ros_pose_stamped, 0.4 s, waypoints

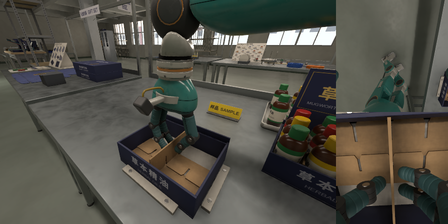R 432 22 55, 1 1 -100, 54 84 1, 14, tips 0 -16 146, 12 15 147, -12 15 147. L 293 480 389, 0 0 -100, 83 -56 0, 126, tips 0 75 145, 12 -74 147, -12 -74 147. Base. Head 6 27. Camera 199 9 251, 89 9 -45, 10 -100 0
right_pose: {position: {x: 0.4316, y: 0.0216, z: 0.0547}, orientation: {x: 0.282, y: 0.959, z: 0.004, w: 0.003}}
right_gripper: {position: 0.0139}
right_thumb: {thumb_x: 0.0000, thumb_y: -0.0159, thumb_z: 0.1455}
right_index: {index_x: 0.0115, index_y: 0.0153, index_z: 0.1470}
right_middle: {middle_x: -0.0115, middle_y: 0.0149, middle_z: 0.1468}
left_pose: {position: {x: 0.2933, y: 0.4799, z: 0.3889}, orientation: {x: -0.883, y: -0.469, z: 0.002, w: 0.002}}
left_gripper: {position: 0.1261}
left_thumb: {thumb_x: 0.0000, thumb_y: 0.0751, thumb_z: 0.1454}
left_index: {index_x: 0.0115, index_y: -0.0741, index_z: 0.1465}
left_middle: {middle_x: -0.0115, middle_y: -0.0741, middle_z: 0.1465}
base: {forward: 0.0000, left: 0.0000, turn_left: 0.000}
head: {pan: 0.099, tilt: 0.469}

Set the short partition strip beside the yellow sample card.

right_pose: {position: {x: 0.4316, y: 0.0216, z: 0.0587}, orientation: {x: 0.282, y: 0.959, z: 0.004, w: 0.003}}
right_thumb: {thumb_x: 0.0000, thumb_y: -0.0159, thumb_z: 0.1446}
right_index: {index_x: 0.0115, index_y: 0.0152, index_z: 0.1470}
right_middle: {middle_x: -0.0115, middle_y: 0.0148, middle_z: 0.1469}
left_pose: {position: {x: 0.2932, y: 0.4796, z: 0.3889}, orientation: {x: -0.883, y: -0.469, z: 0.002, w: 0.002}}
